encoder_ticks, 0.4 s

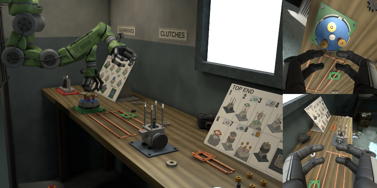R joints -6 -22 95 51 98 111 -78, 570 -331 330, 43 -68 -59, -84 -54 0, 28, tips 18 -22 131, 18 22 130, -18 22 131, -18 -22 130. L joints -29 -30 83 58 52 -133 -61, 419 -7 117, 6 -9 -99, 76 65 -1, 28, tips 18 22 130, 18 -22 130, -18 -22 131, -18 22 130. Torso joints 727. Base. Camera 270 -1861 548, 23 95 -23, 97 -23 1
1985,1792,3130,2628,3164,3315,1156,28,18,-22,131,18,22,130,-18,22,131,-18,-22,130,1715,1705,2988,2711,2638,537,1358,28,18,22,130,18,-22,130,-18,-22,131,-18,22,130,727,0,0,2048

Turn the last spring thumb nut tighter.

1984,1826,3057,2699,3145,3346,1121,28,19,-23,131,18,22,130,-18,22,131,-18,-21,130,1661,1723,2979,2685,2661,457,1235,28,18,23,130,18,-22,130,-18,-22,131,-18,21,130,727,0,0,2048
